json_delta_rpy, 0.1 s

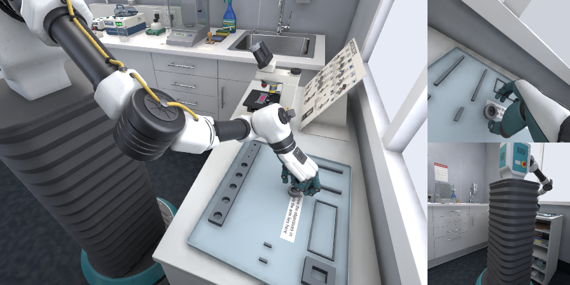R 265 -681 866, 0 0 -100, 1 -100 0, 48, tips 15 15 124, 24 78 125, 6 78 125, -10 41 66, -21 39 60. Base. Camera -202 -741 1382, 60 47 -65, 59 -81 -3

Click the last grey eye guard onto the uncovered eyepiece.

{"arm": {"position": {"x": -0.1, "y": 0.0, "z": -6.9}}}
